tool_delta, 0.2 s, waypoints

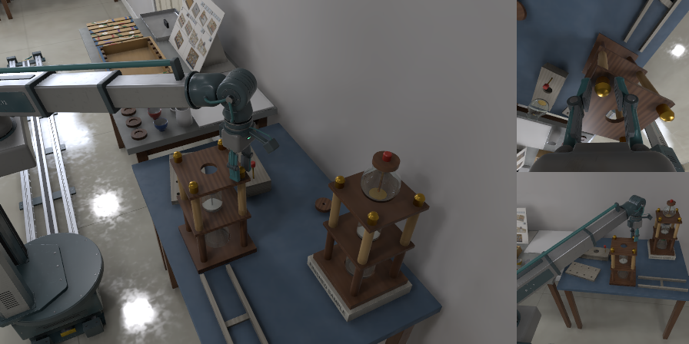R -48 704 796, 0 100 0, -57 0 -82, 34. Camera 1011, 0 67 75, 100 1 0

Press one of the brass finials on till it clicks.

R500500500501500501501
